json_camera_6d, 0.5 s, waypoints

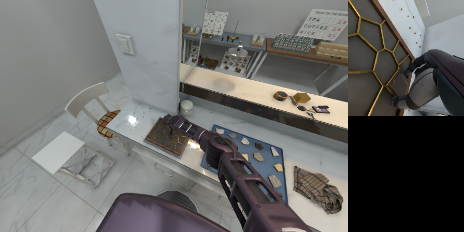R -32 57 781, 21 32 92, -82 -47 34, 30, tips 12 10 104, 13 68 105, 5 37 55, -8 34 49, -18 33 45. Base. Camera 687, 0 -62 -79
{"arm": {"position": [-0.032, 0.057, 0.781], "rotation": [-0.540, 0.825, -0.163, -0.815, -0.466, 0.344], "gripper": 0.030, "thumb": [0.012, 0.010, 0.104], "index": [0.013, 0.068, 0.105], "middle": [0.005, 0.037, 0.055], "ring": [-0.008, 0.034, 0.049], "little": [-0.018, 0.033, 0.045]}, "base": [0.000, 0.000, 0.000]}

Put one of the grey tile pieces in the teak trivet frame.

{"arm": {"position": [-0.018, 0.044, 0.766], "rotation": [-0.541, 0.825, -0.164, -0.815, -0.467, 0.344], "gripper": 0.040, "thumb": [0.012, 0.003, 0.104], "index": [0.013, 0.075, 0.106], "middle": [0.005, 0.037, 0.061], "ring": [-0.008, 0.034, 0.054], "little": [-0.018, 0.033, 0.047]}, "base": [0.000, 0.000, 0.000]}
